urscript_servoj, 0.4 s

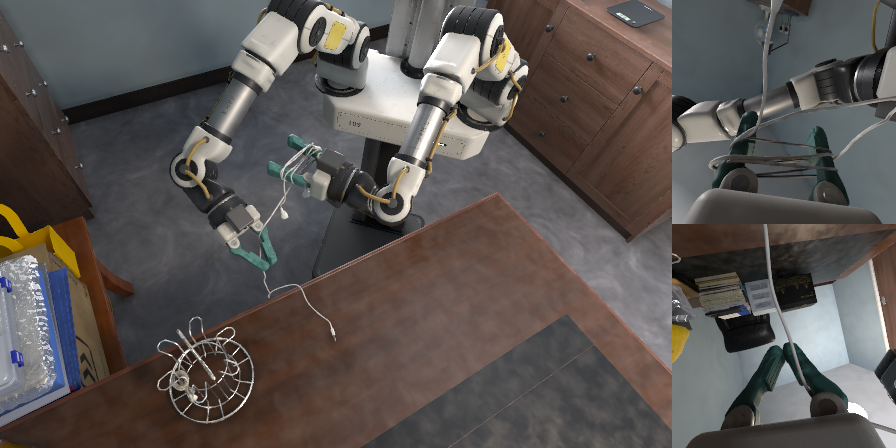R joints 9 47 -10 77 -98 -70 61, 629 -160 331, 44 80 -41, -87 49 1, 0. L joints -32 43 -18 82 -70 -93 57, 489 -170 443, -17 -98 9, 99 -17 0, 54. Torso joints 708. Camera 940 8 948, -56 -10 -82, -26 96 6
servoj([0.1531, 0.8195, -0.1807, 1.3494, -1.7049, -1.2280, 1.0731]) # right
rq_move(255) # right
servoj([-0.5563, 0.7589, -0.3213, 1.4345, -1.2299, -1.6162, 0.9926]) # left
rq_move(63) # left
set_torso([0.708])

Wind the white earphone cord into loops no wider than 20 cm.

servoj([0.1514, 0.8888, -0.2298, 0.9184, -1.7766, -1.3166, 1.4392]) # right
servoj([-0.5660, 0.7331, -0.3221, 1.4785, -1.2359, -1.6189, 0.9737]) # left
